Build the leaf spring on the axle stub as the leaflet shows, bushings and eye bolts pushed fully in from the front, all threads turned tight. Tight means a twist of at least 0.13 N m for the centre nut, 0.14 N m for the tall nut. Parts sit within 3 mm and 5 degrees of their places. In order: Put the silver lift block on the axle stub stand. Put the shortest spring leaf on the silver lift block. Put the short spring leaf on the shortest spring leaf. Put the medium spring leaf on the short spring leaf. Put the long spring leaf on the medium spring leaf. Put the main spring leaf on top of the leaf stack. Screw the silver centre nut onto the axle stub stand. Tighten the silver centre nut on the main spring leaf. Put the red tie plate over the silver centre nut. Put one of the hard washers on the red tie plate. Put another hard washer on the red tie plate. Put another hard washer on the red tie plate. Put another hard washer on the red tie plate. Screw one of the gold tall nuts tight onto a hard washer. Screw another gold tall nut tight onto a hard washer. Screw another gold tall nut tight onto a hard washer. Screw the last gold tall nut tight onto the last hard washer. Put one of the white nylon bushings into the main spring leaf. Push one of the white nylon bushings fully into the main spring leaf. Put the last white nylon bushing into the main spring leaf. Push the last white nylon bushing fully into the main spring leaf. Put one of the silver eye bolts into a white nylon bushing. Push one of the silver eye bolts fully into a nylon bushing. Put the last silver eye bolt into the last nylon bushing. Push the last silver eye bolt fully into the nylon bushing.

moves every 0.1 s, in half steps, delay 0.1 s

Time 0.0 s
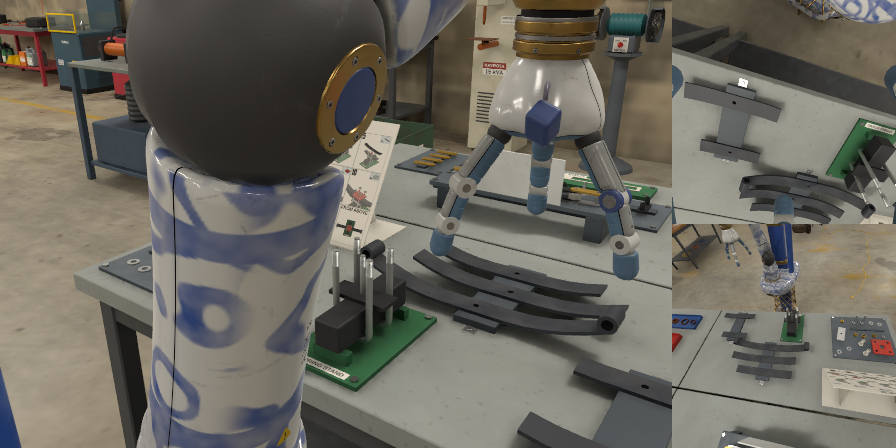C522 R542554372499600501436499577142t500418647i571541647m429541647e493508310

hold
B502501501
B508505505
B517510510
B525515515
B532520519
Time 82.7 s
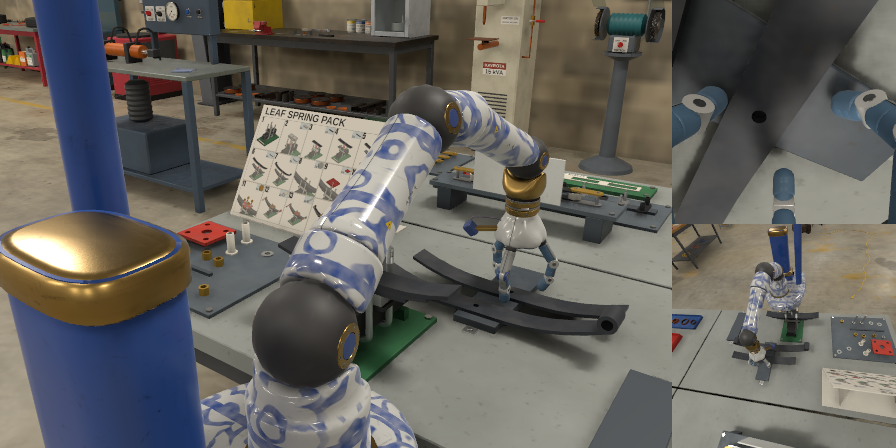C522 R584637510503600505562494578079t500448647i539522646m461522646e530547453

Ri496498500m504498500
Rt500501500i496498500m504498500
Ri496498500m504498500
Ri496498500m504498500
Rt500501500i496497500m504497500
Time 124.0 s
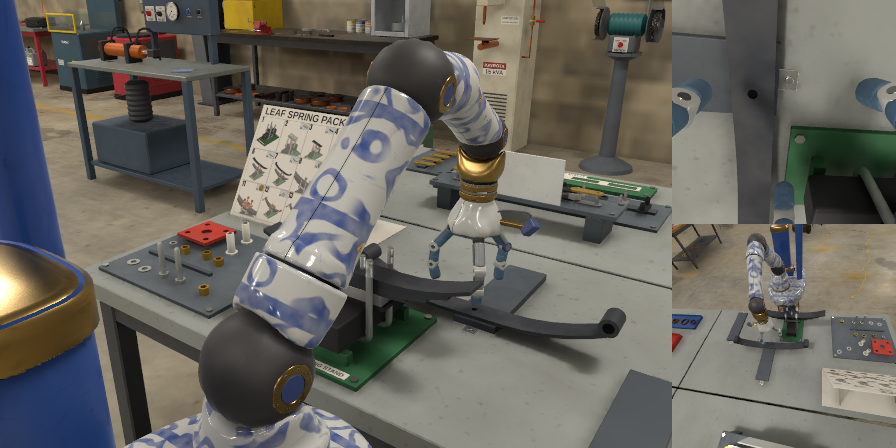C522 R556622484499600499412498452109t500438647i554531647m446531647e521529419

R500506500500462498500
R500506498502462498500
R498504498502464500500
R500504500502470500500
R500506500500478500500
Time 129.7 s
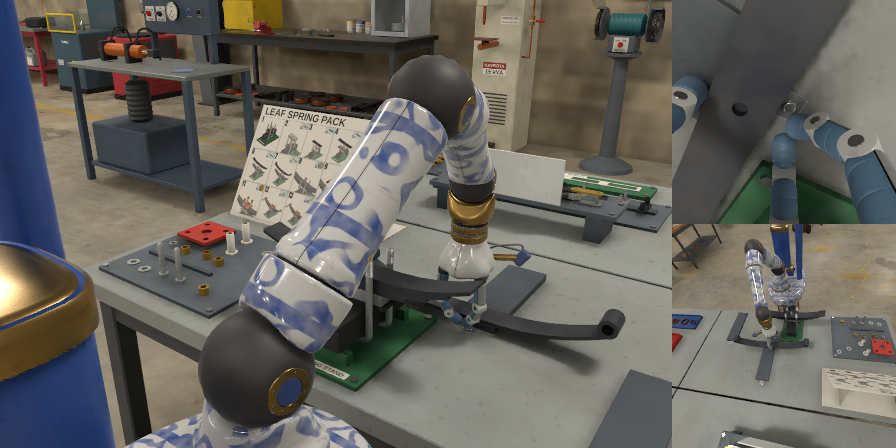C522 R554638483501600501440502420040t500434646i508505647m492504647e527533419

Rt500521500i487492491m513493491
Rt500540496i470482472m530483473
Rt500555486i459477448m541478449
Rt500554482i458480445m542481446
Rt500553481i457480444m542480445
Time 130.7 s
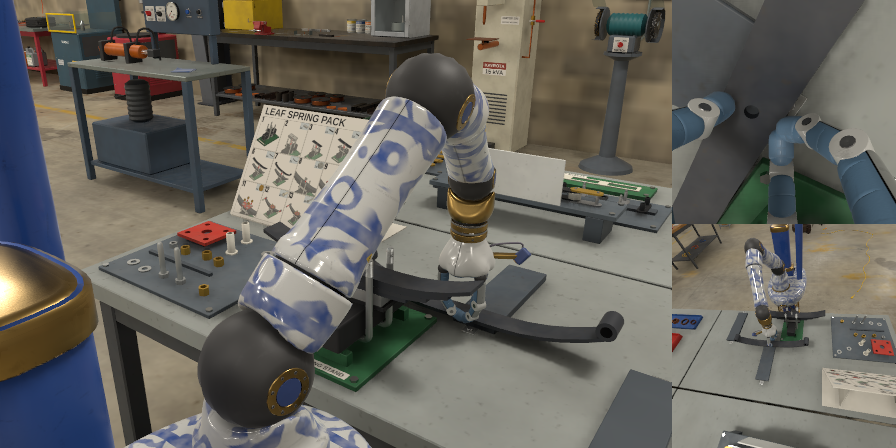C522 R553638483501600502440502420020t500454644i504500645m496500644e526533419

hold
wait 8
R502510500500500500500
R500512500502500498500
R500514500502500498500
R500514498502500498500
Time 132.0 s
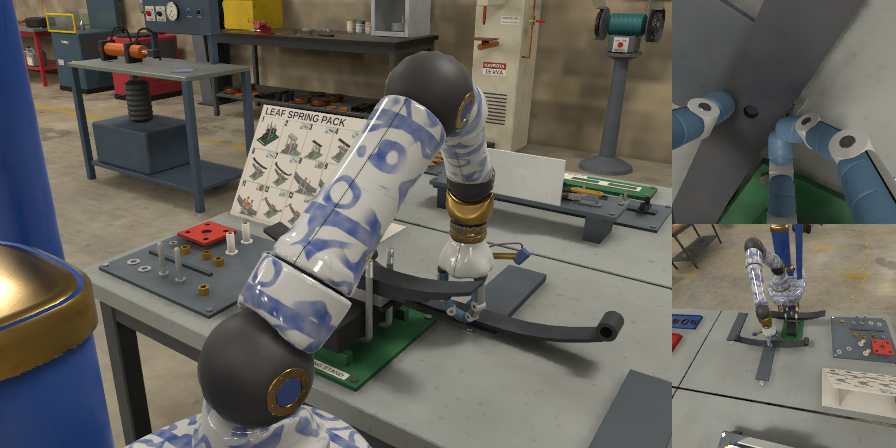C522 R553638483503600503440504420021t500453645i504499645m496499644e526532419

R498516498504500496500
R498516498504502496500
R498516496504500496500
R498516496504500496500t500545483
R498518496504500496500m542481447
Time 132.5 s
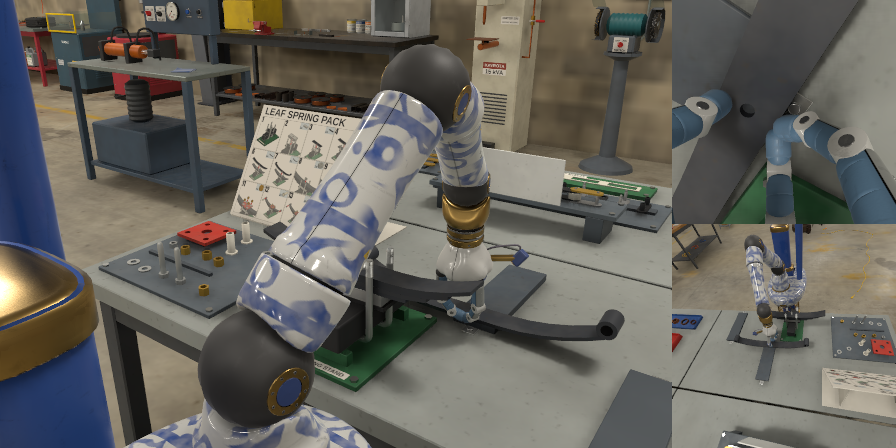C522 R554639483507599509441511420023t500451645i504498644m496498644e525530417

R499518494502500498500
R499516494502500498500
R499516494502502498500i457481446
R499518494502502498500
R499518494500500498500
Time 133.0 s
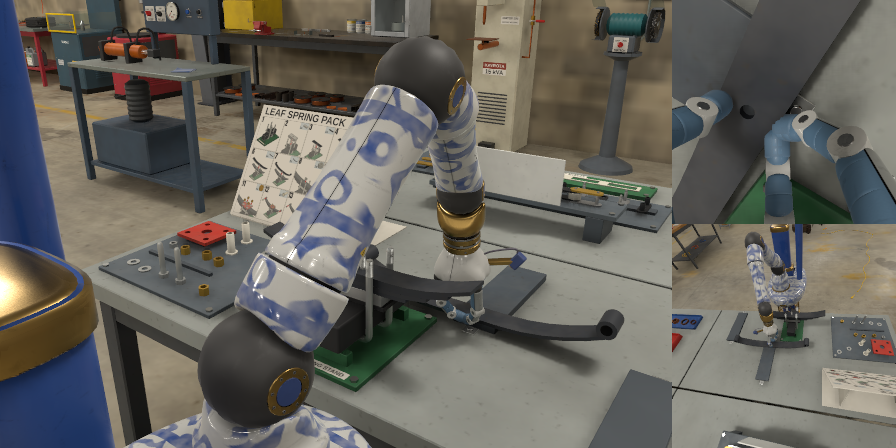C522 R553640483511598515441519422024t500452645i505496644m496496643e523528416

Rm541482448
hold
R500514496
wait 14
R500504496
R500492496
R500470496498502502500
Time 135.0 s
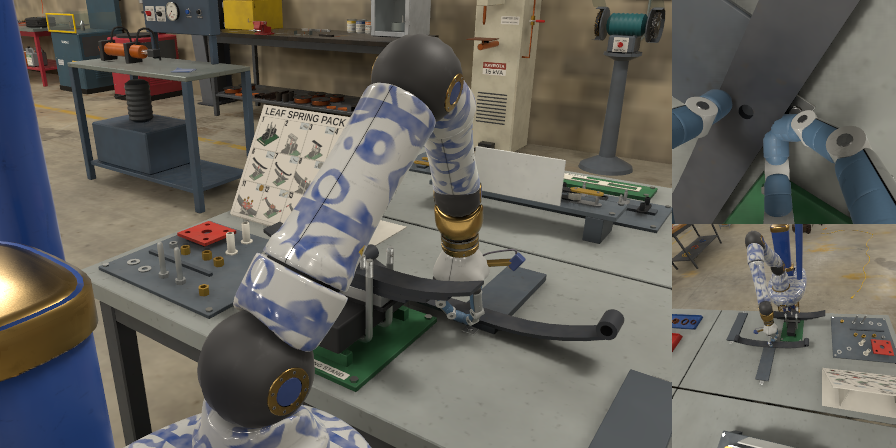C522 R553640483512598516442520421024t500452645i505496643m496496643e522527416

R500442498
R500408502i457480445m542481446
R498380500
R490374497i457480444
R481378494
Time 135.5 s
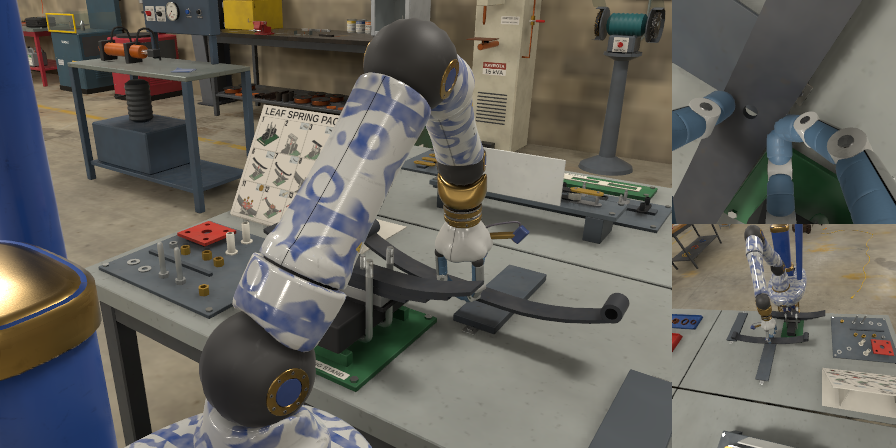C522 R553625483511598514441518421021t500454646i505499645m496498644e519522410

R459394490502502500500m541480446
R439406484
R420422478
R406438474
R400450474
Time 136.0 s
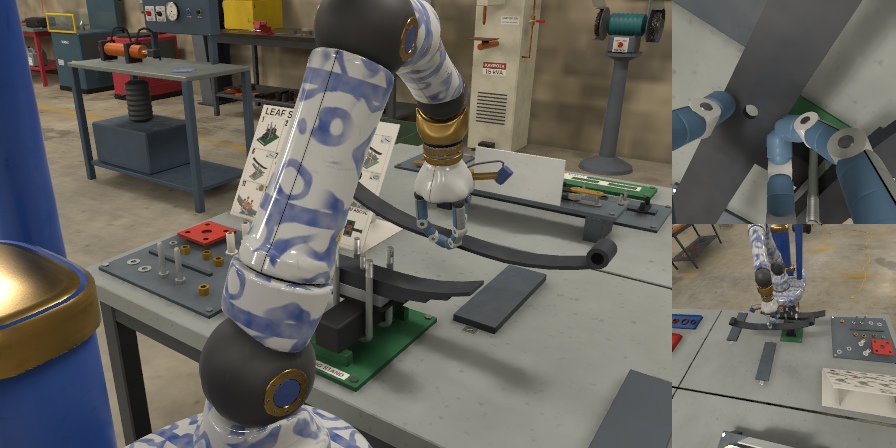C522 R541600479511598514440518422021t500454646i505499645m496498644e506512400

R398454472
R400454472
R400456472
R408476475
R422500478
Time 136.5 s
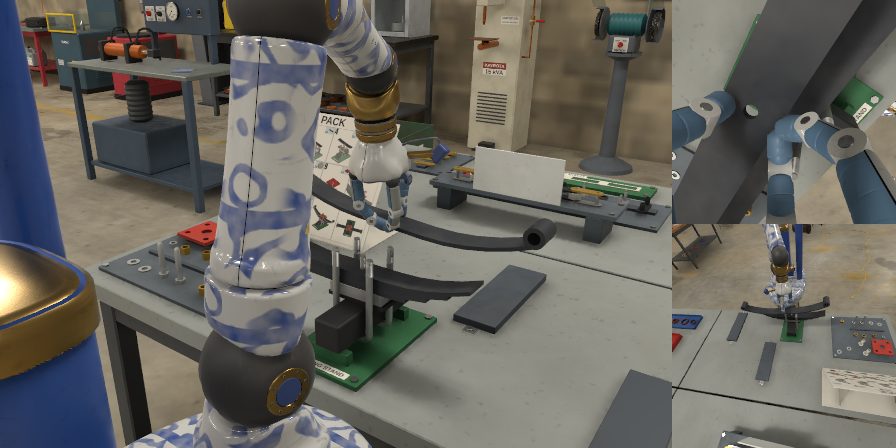C522 R516591472511598514440518422021t500454646i505499645m496498644e488506389

R455526487
R484536496
R500526498
hold
hold
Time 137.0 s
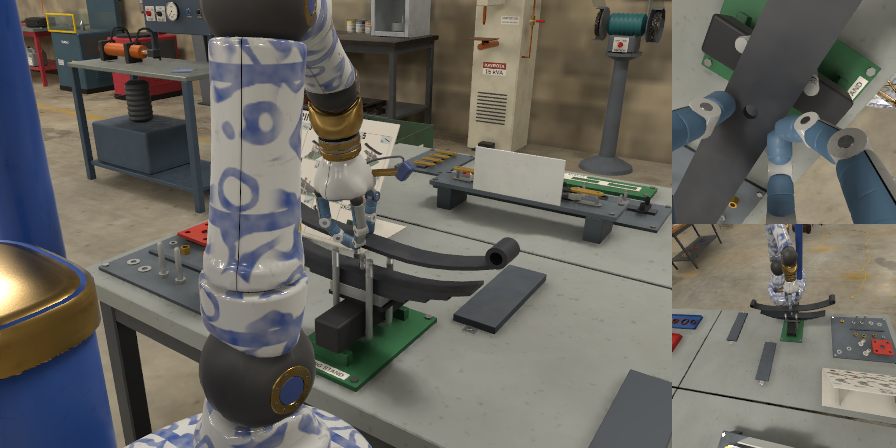C522 R505598469511598514440517422021t500454646i505499645m496498644e485505387

hold
R498498502499502494500
R496502504495502489500
R496504504495500489500
R496502502497500492500
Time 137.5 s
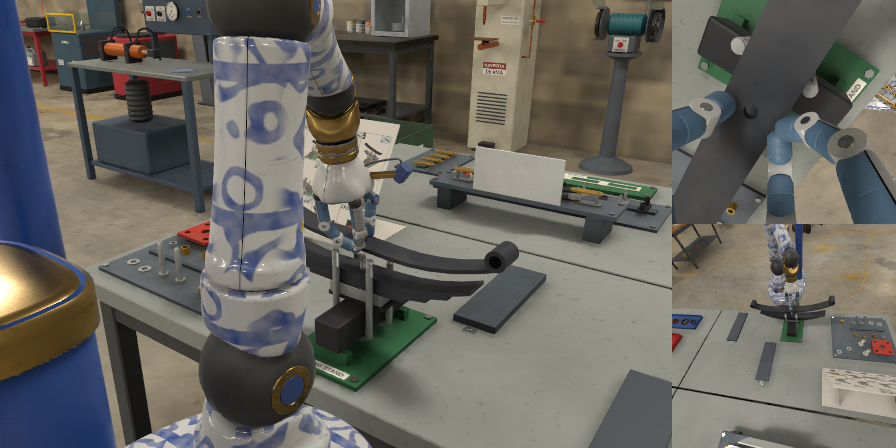C522 R505599469514598511440517422021t500454646i505499645m496498644e486506389

R496502500499500494500
R498502500
R500500498
hold
hold
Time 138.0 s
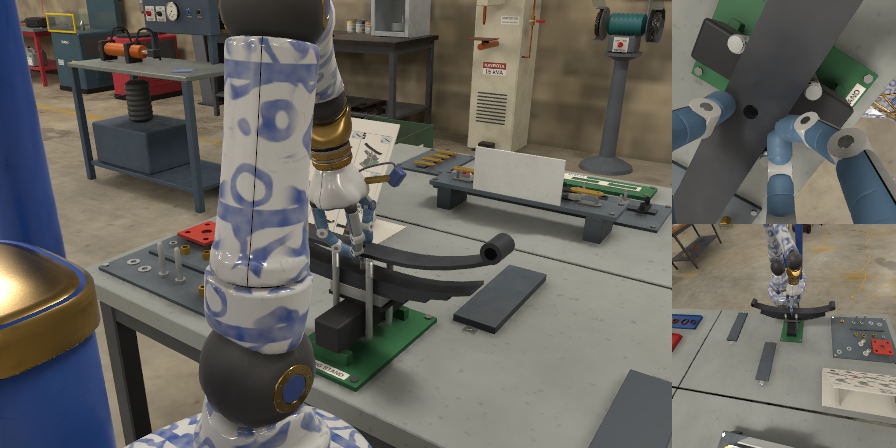C522 R505602470517598509440517422021t500454646i505499645m496498644e488506391

hold
hold
hold
R498490498
hold
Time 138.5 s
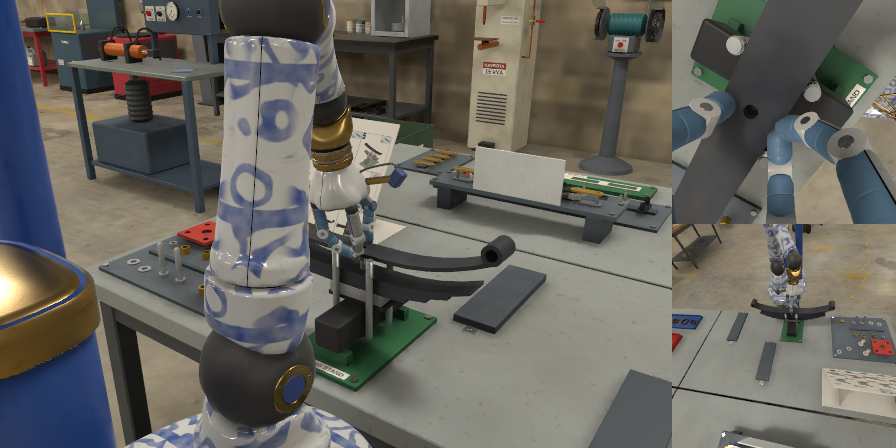C522 R505602469517598509440517422021t500454646i505499645m496498644e488506391

hold
hold
R498500498
R498506498
R498508498
R500504498
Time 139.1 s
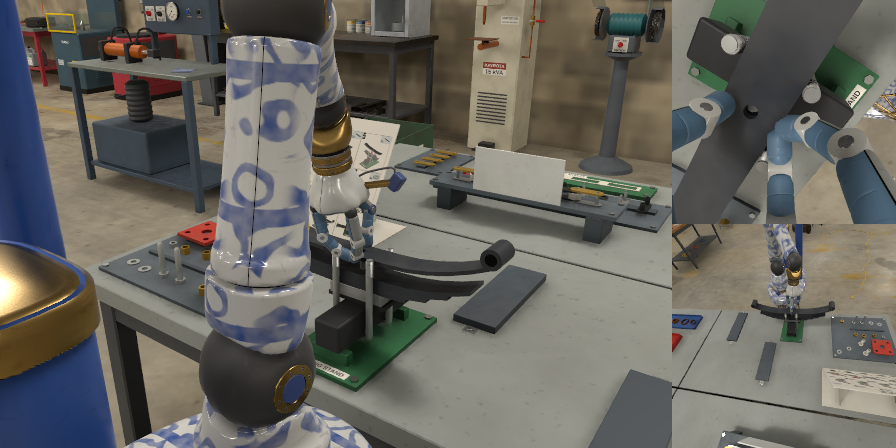C522 R505604469517598509440517422021t500454646i505499645m496498644e488506391

hold
R498494498
hold
hold
R498496498504500496500
R498504498504502496500
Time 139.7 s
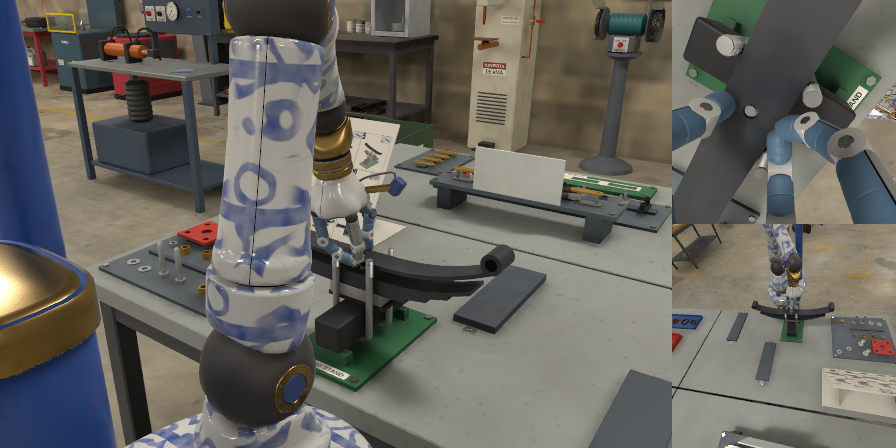C522 R505605469517598509440518422021t500454646i505499645m496498644e489506392

R498506498504502496500
R496508498
R496506498
R498506498
hold
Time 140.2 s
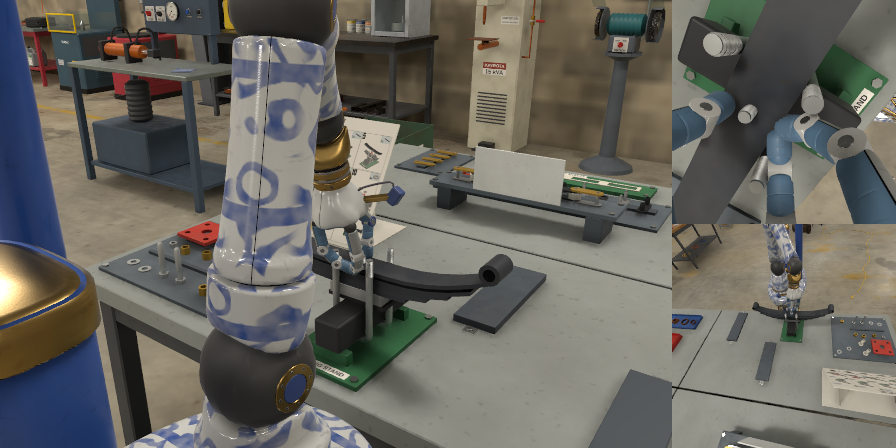C522 R505609469518598510440520423021t500454646i505499645m496498644e489507393

hold
hold
R498498498500500500500t500540486i461482454m537482456
R498496498t500522496i483494484m515495486
Rt500500501i517514501m481515502
R498494500t500492501i543529502m456529503
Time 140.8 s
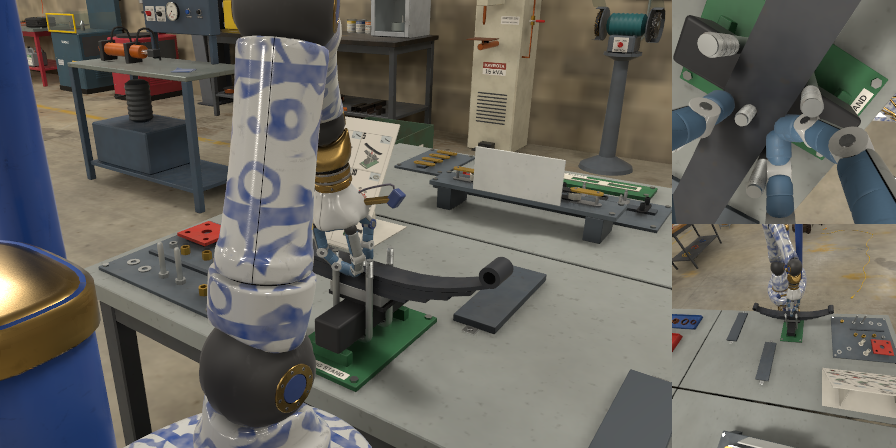C522 R505609469518598510440519422022t500454646i505499644m495499643e490507394

Rt500489500m451531501
R500494498t500491500m467520500
R502474500t500497500m488507499
R500448498m500500501
R500424498t500501500m502499501
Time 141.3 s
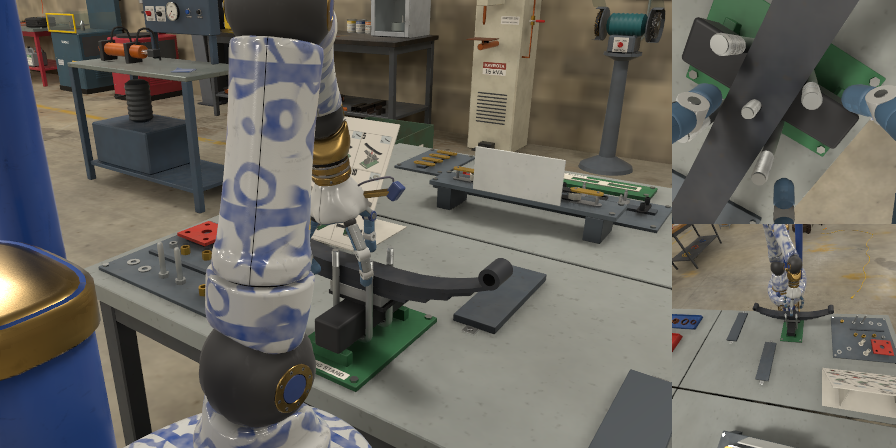C522 R504605469518598510440520423095t500444647i547526646m450529646e488506392

R500412500
R502420500
R500438500
R500464500
hold
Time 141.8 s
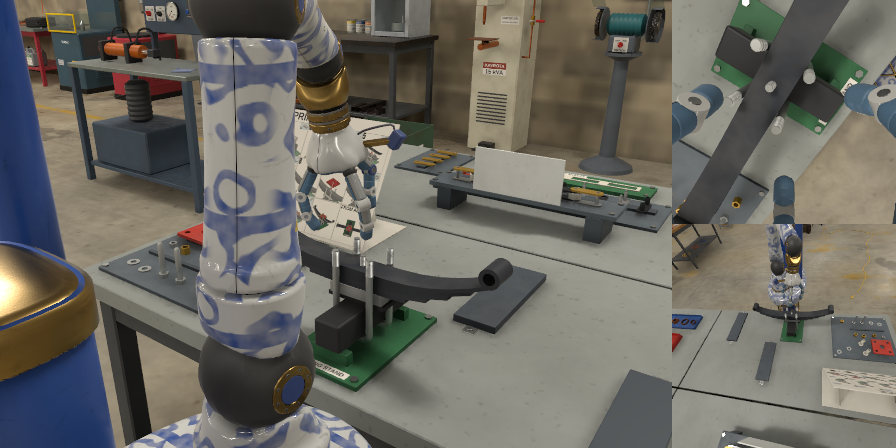C522 R504586469519598511440520423094t500445647i548527646m452528647e482505386

hold
hold
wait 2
R502500502
hold
R500502500
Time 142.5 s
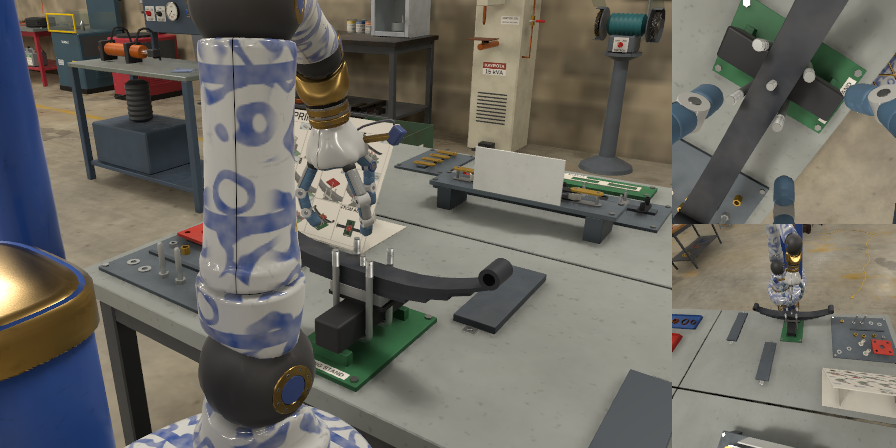C522 R504586469519598510440520423094t500445647i548527646m452528647e482505386

hold
hold
hold
B500503500
R500498500 B500509500
B501515500
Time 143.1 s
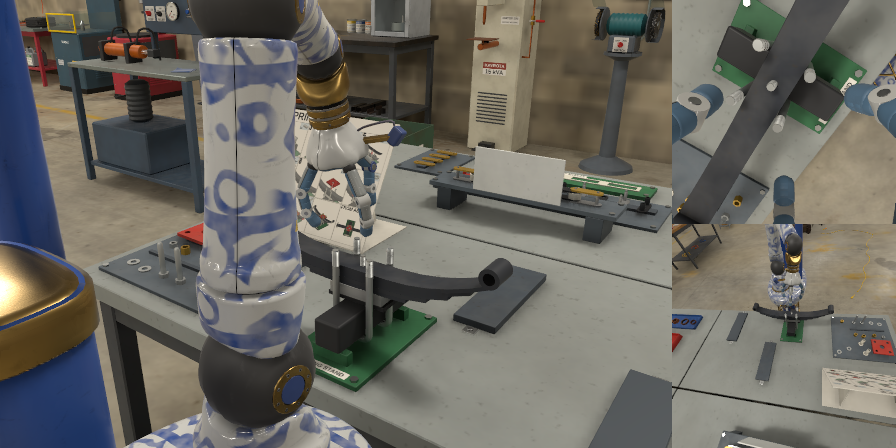C522 R504586469519598510440520423094t500445647i548527646m452528647e482505386

B501521500
B501527500
B501533500
B502538500
B502542499
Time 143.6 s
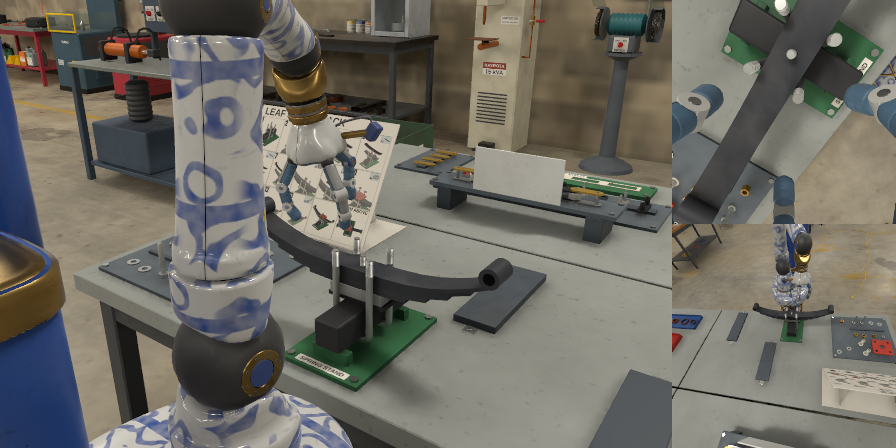C522 R495586477519598510440520423094t500445647i548527646m452528647e473505393

B503546499
B502549500
B502551500
R500500500 B502552500
B503553500
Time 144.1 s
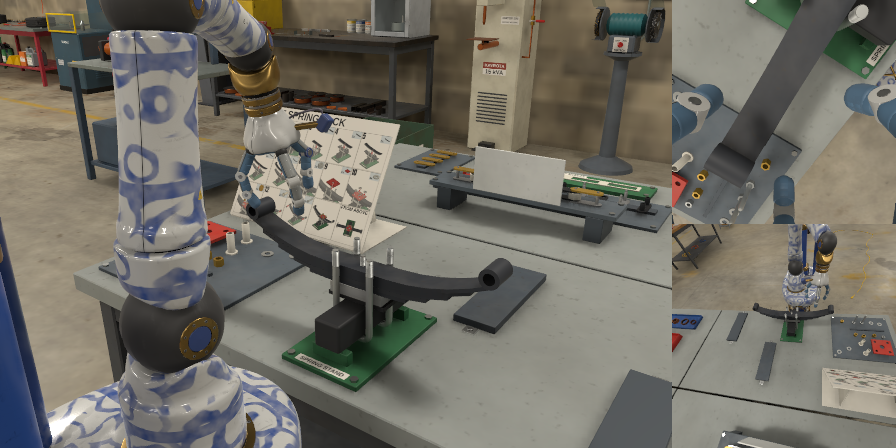C522 R477586493519598510440520423094t500445647i548527646m452528647e454505409

B503554500
B503553499
B502552499
B502549500
B502546500
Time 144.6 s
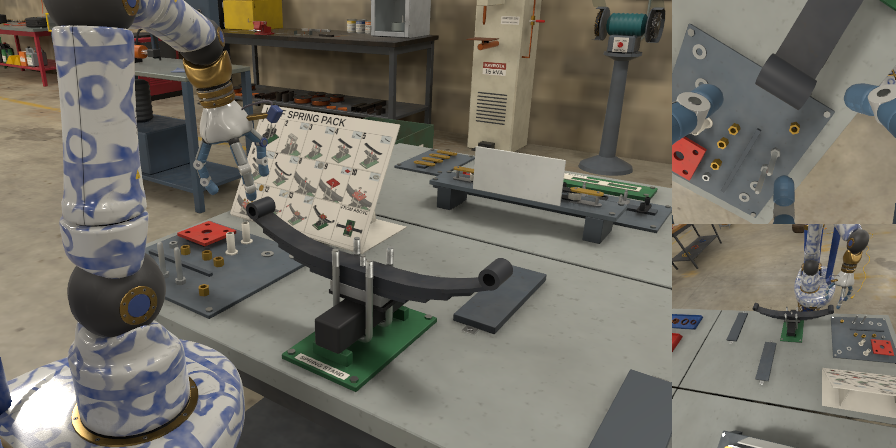C522 R456586511519598510440520423094t500445647i548527646m452528647e433505428

B502543500
B502539500
B502533500
B501528500
B501522500
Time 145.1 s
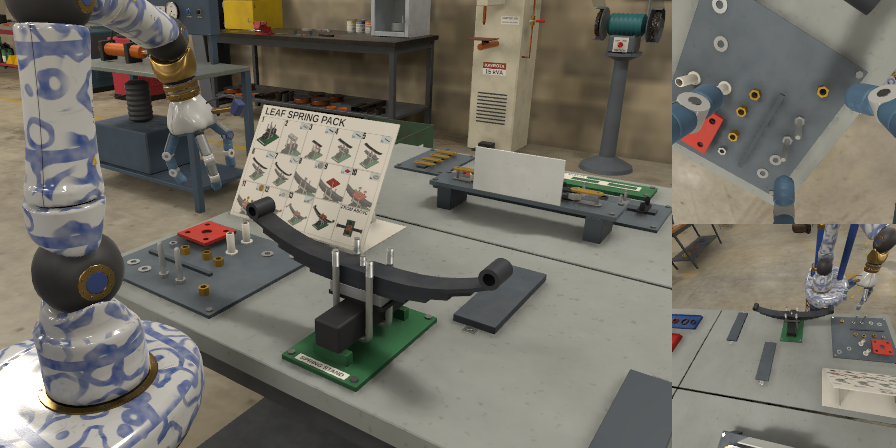C522 R439586526519598510440520423094t500445647i548527646m452528647e417505442

B501516500
B501510500
hold
hold
hold
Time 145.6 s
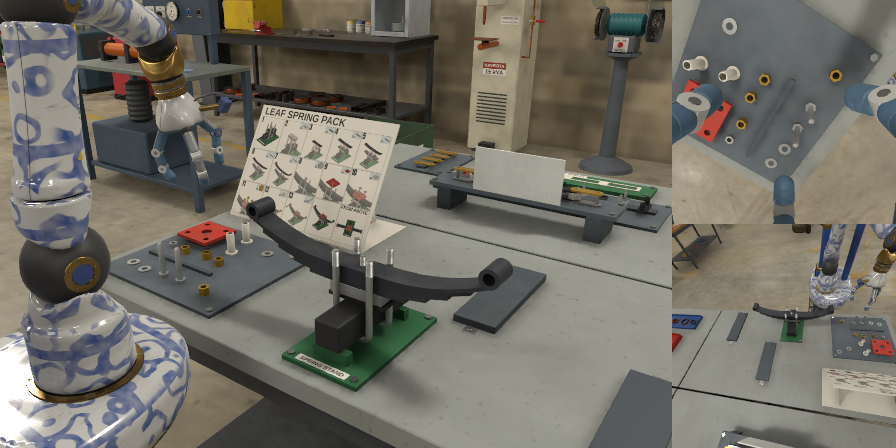C522 R433586531519598510440520423094t500445647i548527646m452528647e411505447

hold
hold
R498488502500504500500t500503500i496498500m503498500
R497480506500508502500t500508500i492496500m507496500
R490490515498514504500t500511500i489494500m510494500
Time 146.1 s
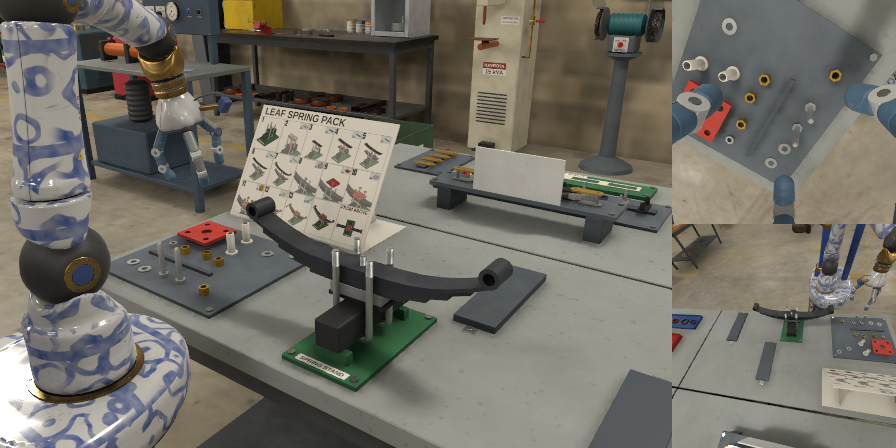C522 R434585531519598510439519423093t500446647i547527646m453527647e411505447

R483510524498518504500t500511500i489494500m510494500
R478526534498522504500t500511500i490494500m510494500
R474536538498526504500t500512500i490494500m511494500
R474542540497528506500t500512500i490494500m511494500
R472544541499526506500t500512500i490494500m511494500
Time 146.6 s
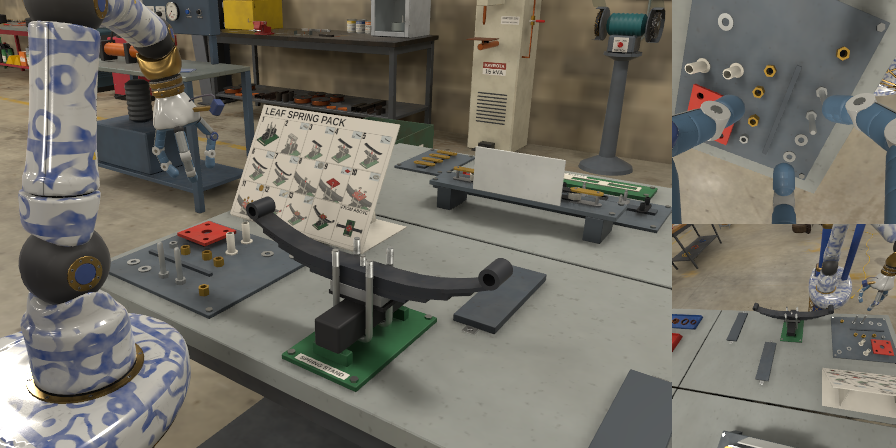C522 R429588537517598505426516435059t500463647i532518646m467519647e418507456

R472544541499526506500
R472546541500526504500t500512496i485492494m515491494
R472546541502528504500t500502500i499500500m502499500
R472544541501528506500t500504499i495498499m505497498
R472544541501526506500t500517492i480488489m521488488
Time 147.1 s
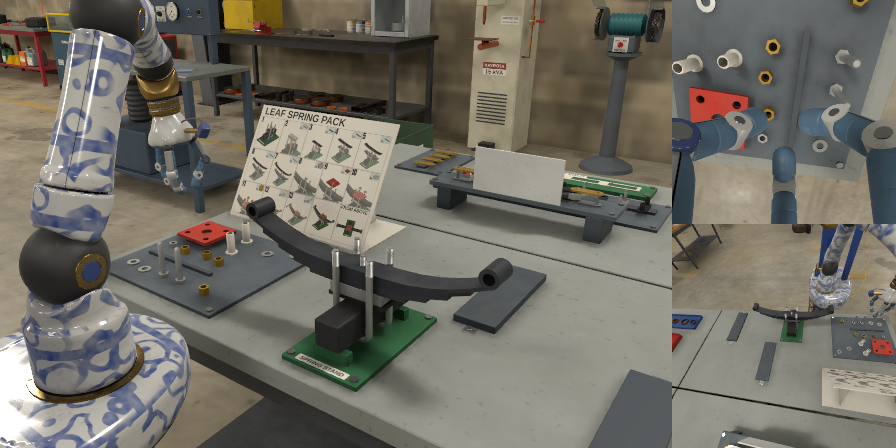C522 R421600548513599500411511455025t500479645i517510644m483510644e424513472

R472544541501526506500t500500501i501501501m499500501
R470544541501526506500t500504499i494496498m506496498
R472544541502526504500t500490505i512507506m488507506
R472544541502528504500m492505504
R472544541503528506500
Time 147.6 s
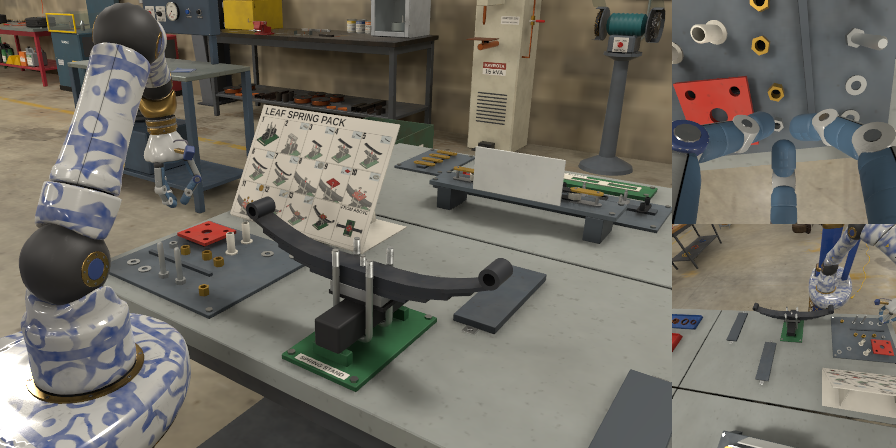C522 R413611559507600498403506478013t500483644i512507643m488506643e425522486

R474544538503526506500
R476544536504524504500
R479544530504524504500
R481542524504520504500
R490538515502516502500
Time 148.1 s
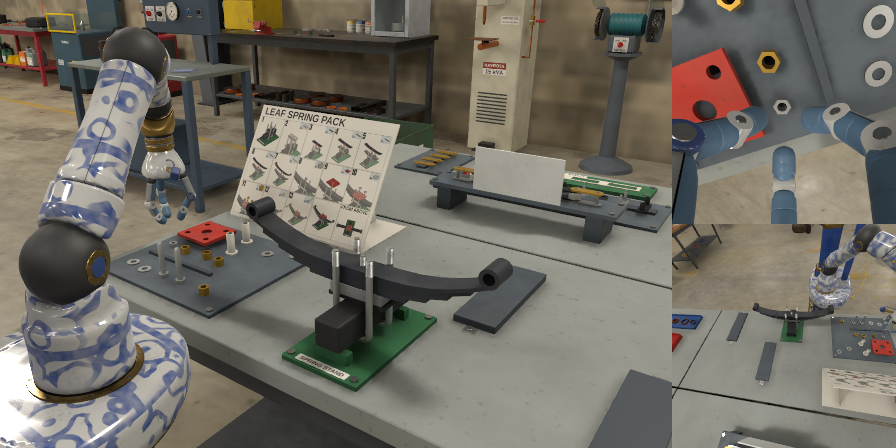C522 R406623569502600499400502502029t500478647i519511646m481511647e423531497

R495534506502510502500
R498520502502506502500
hold
hold
R502512500500504498500t500497500i503501501m497501500
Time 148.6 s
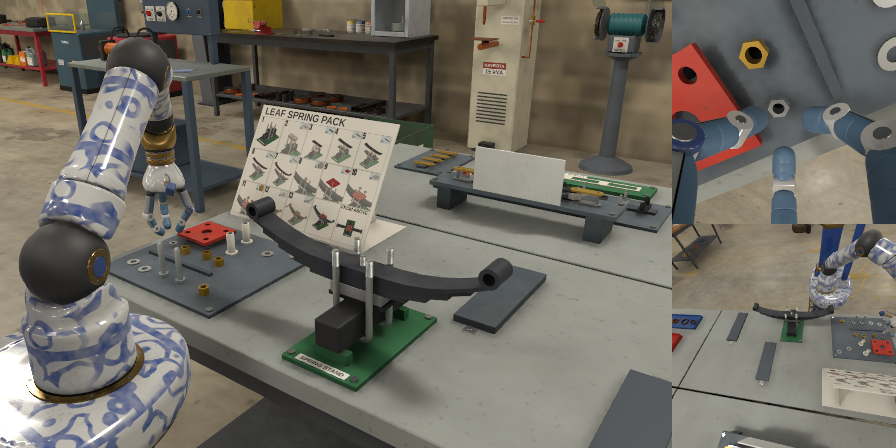C522 R405630571500600500401500511029t500478647i519511646m481511647e423534500

R504524500500508498500t500494500i505503501m495503500
R506530501500510500500
R506528501500510500500
R502528500
R500528500
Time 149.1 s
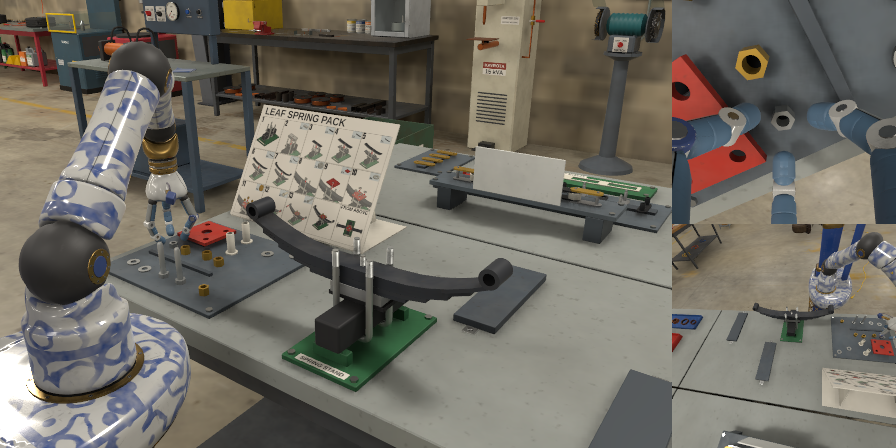C522 R406635571500600500402500517039t500472647i524514647m476514647e423536502

R500518500
hold
Rt500503500i497498500m502499500
Rt500505500i495497500m504498500
Rt500505500
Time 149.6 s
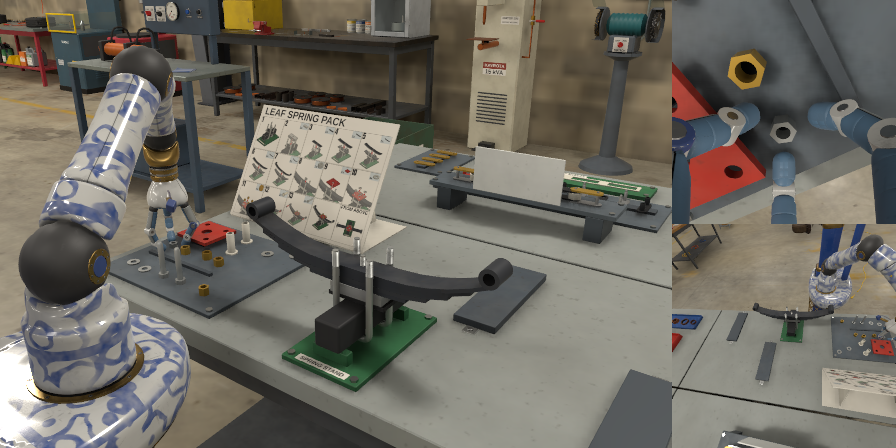C522 R406639572500600500402500518039t500472647i524514647m476514647e423538503

Rt500505500i495497500m504498500
Rt500505500i495497500m504498500
Rt500505500i495497500m504498500
Rt500505500i495497500m504498500
Rt500505500i495497500m504498500
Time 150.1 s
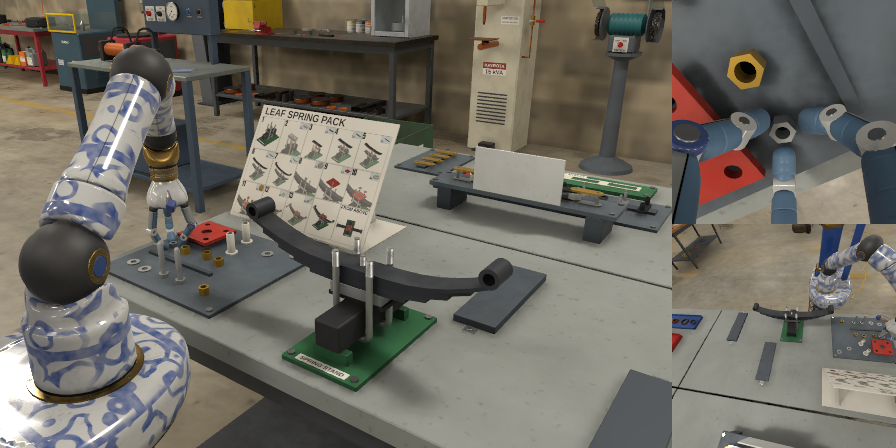C522 R406639571500600500402500518024t500481647i517510647m482511646e423538503

Rt500505500i495498500m504498500
Rt500505500i495498500m504498500
Rt500505500i495497500m504497500
Rt500503498i495497497m505497498
Rt500509495i488492492m512493493
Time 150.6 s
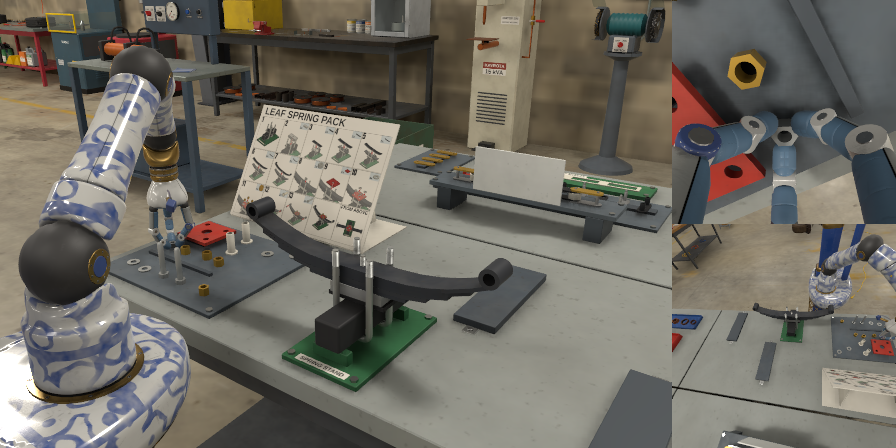C522 R406639571500600500402500518014t500486647i512507647m485509647e423538503

Rt500515491i481489486m519489487
Rt500516491i481489487m519489488
hold
Rt500514492
hold
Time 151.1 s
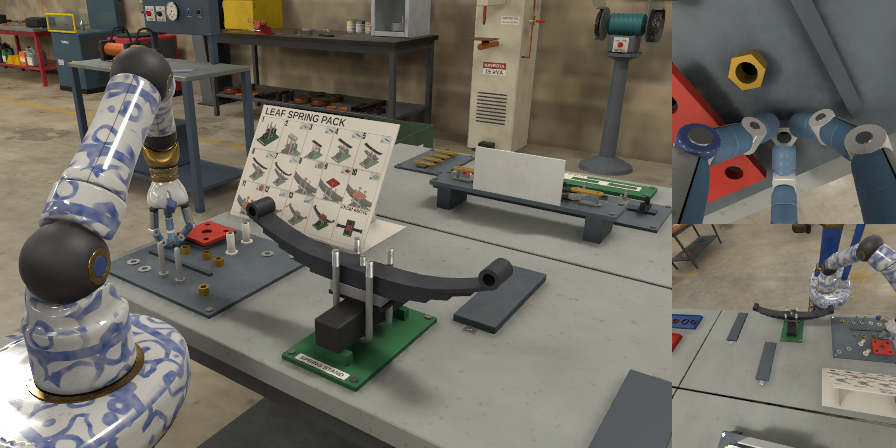C522 R406639571500600500402500518011t500487646i511506646m487508646e423538503

hold
R500474500
R502446498500498500500
R504418496
R509404493500496502500
R518396486500496502500
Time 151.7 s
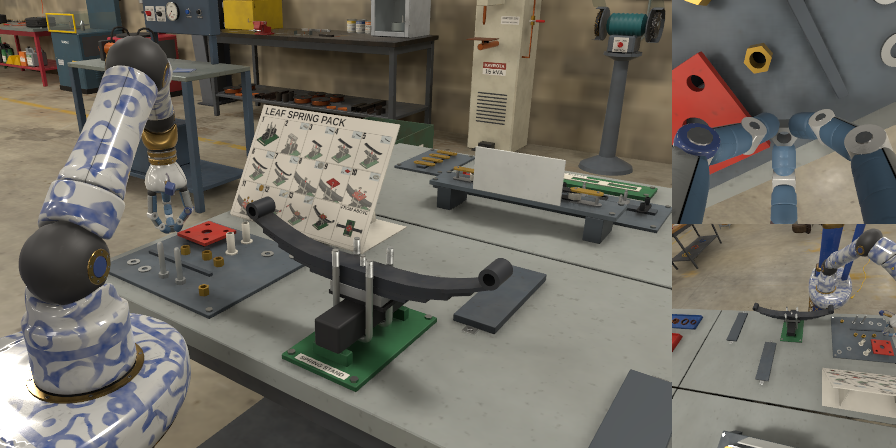C522 R406627571500600500401500517011t500487646i511506646m487508646e423534500

R529398477500496500500
R537402468500494500500
R546410460
R559422454498496500500
R566434446498494500500
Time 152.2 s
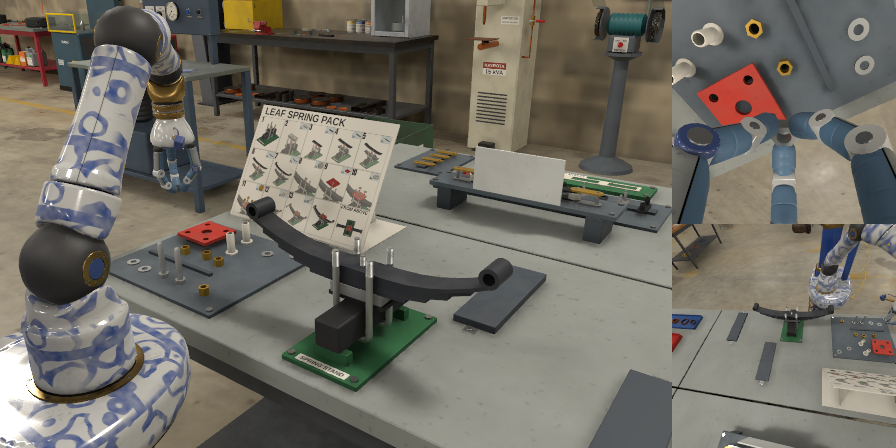C522 R416602563500600501401500513011t500487646i511506646m487508646e425522486

R573448439498494500500
R579460434500496502500
R581472432500496500500
R583480432498496500500
R581486432498496500500
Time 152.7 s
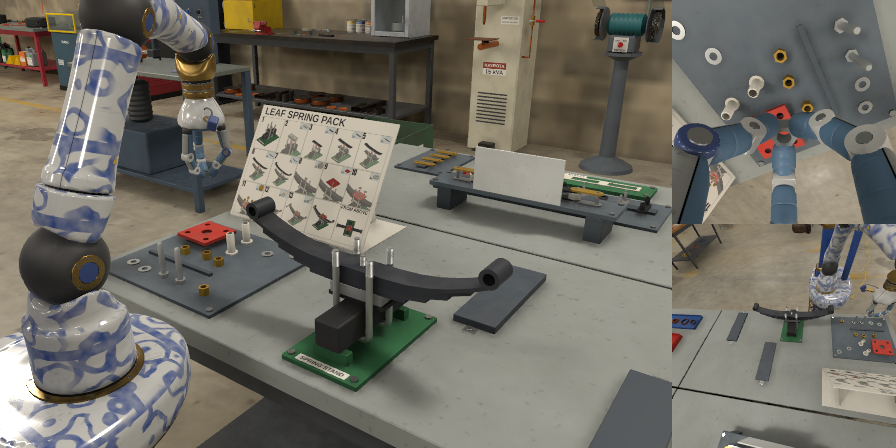C522 R436591546500600501400500508011t500487646i511506646m487508646e427513469

R584488430498496500500
R584488428500496500500
R584490430500496500500
R584490430498496500500
R582490428498496500500
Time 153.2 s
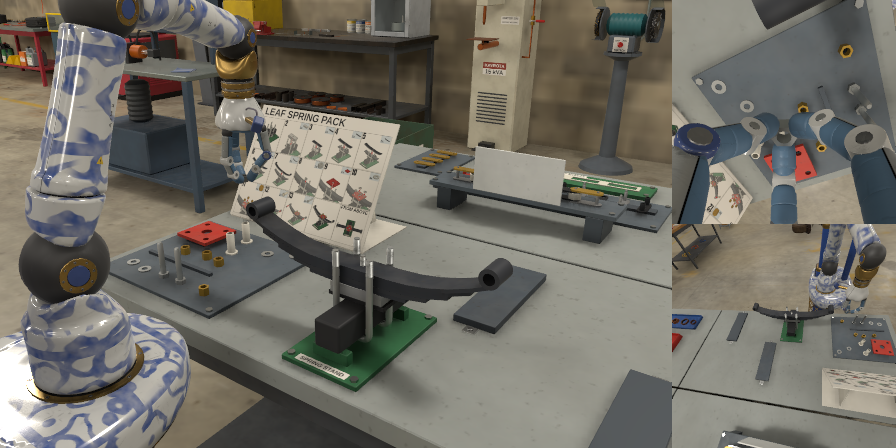C522 R458588528500600501400500505011t500487646i511506646m487508646e427509457

R582490426498496498500
R580490426500496498500
R578490424
R576490423498496500500
R574490421
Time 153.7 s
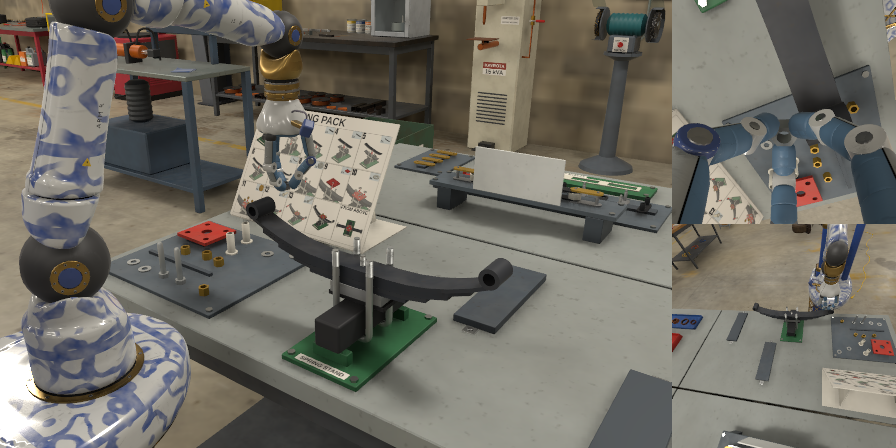C522 R479585509500600501400500501011t500487646i511506646m487508646e427507450

R575492419498496498500
R573490417500496498500
R571490417500496500500
R571498419498496500500
R568510423498496498500
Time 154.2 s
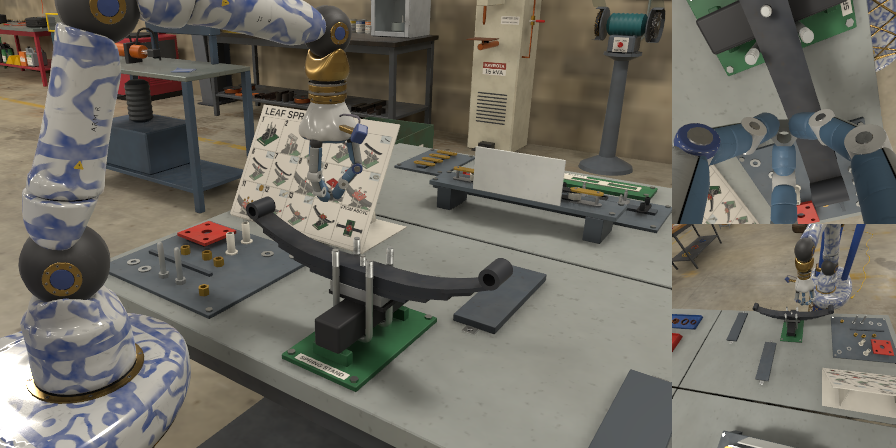C522 R498583488500600501400500497011t500487646i511506646m487508646e430508446

R557540433500496498500
R541564450500496500500
R523570472498496500500
R509560491
R500534498
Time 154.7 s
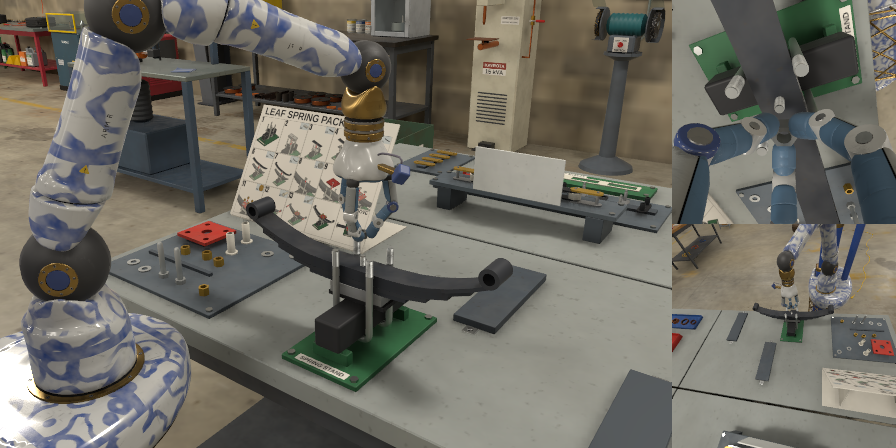C522 R509596475499600500400499494011t500487646i511506646m487508646e438510444

hold
hold
hold
R502512504500492500500
R503524508500484500500
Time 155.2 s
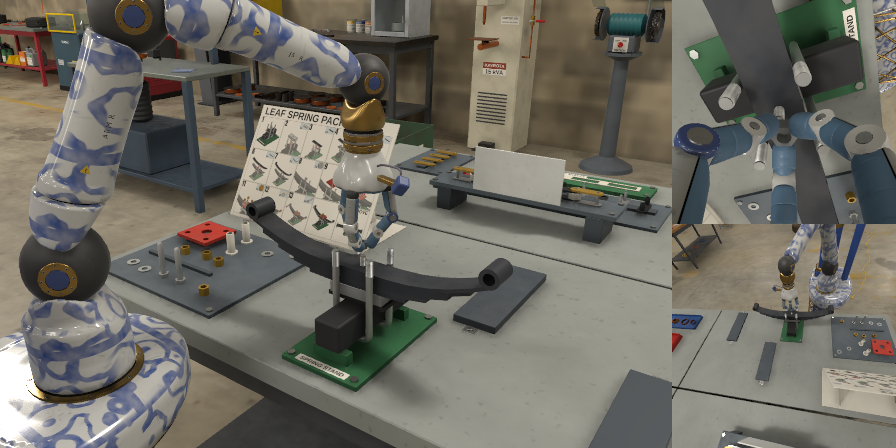C522 R509599475500600500400500493011t500487646i511506646m487508646e439510445

R503526508500486500500
R502522504
R500520500
R500518500
R500512500
